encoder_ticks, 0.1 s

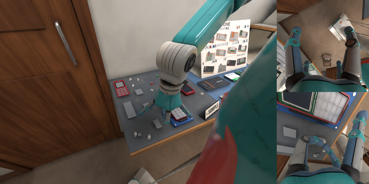R joints 49 65 -98 132 48 -63 -44, 215 -270 847, -7 3 -100, -66 75 7, 2, tips 0 -7 111, 93 0 112, 0 8 111, -91 0 113. L joints 85 54 -58 99 -81 104 -25, 452 199 1199, 0 0 -100, 0 -100 0, 126, tips 0 73 123, 73 0 123, 0 -73 123, -73 0 123. Torso joints 563. Base. Head -45 43. Camera 135 -59 1162, 52 -52 -68, -71 -71 0
2606,2787,937,3546,2599,1332,1546,2,0,-7,111,93,0,112,0,8,111,-91,0,113,3015,2662,1388,3178,1125,3229,1759,126,0,73,123,73,0,123,0,-73,123,-73,0,123,563,0,0,2048,1537,2538

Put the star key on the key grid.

2632,2865,857,3559,2616,1399,1278,1,0,-7,110,96,0,109,0,7,110,-95,0,109,3015,2662,1388,3177,1125,3229,1759,126,0,73,123,73,0,123,0,-73,123,-73,0,123,563,0,0,2048,1537,2538
